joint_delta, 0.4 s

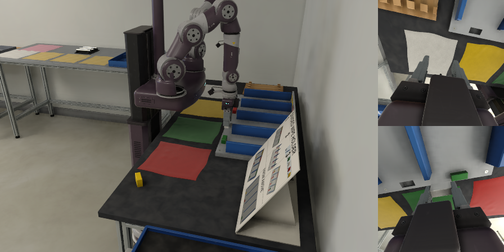R joints -30 31 16 131 5 3 25, 291 -55 938, -1 0 -100, 0 -100 0, 49. L joints 68 21 26 94 0 39 -68, 212 557 1034, 0 1 -100, 0 -100 -1, 58. Torso joints 788. Base. Camera 466 -1407 1567, -23 87 -44, 97 26 0

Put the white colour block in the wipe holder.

R367553454409473583661490 L500500500500500500499500 B500500500
